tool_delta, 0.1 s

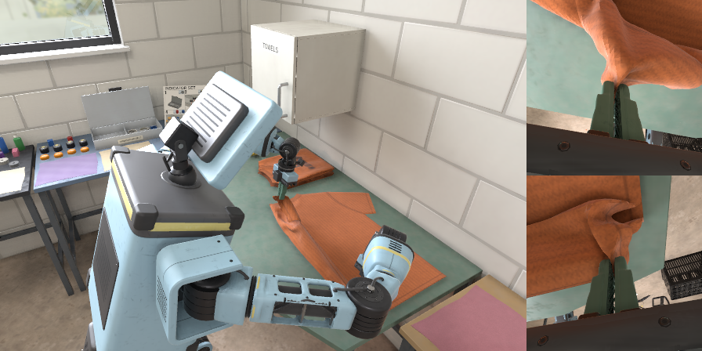R 295 870 699, -31 93 -18, 48 -1 -88, 4. L 63 787 1124, -15 99 -8, 48 0 -88, 4. Base. Camera 950, -1 52 85, 100 1 0

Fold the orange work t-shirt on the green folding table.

R488500506501506500498 L472501509499506500497 B500500500
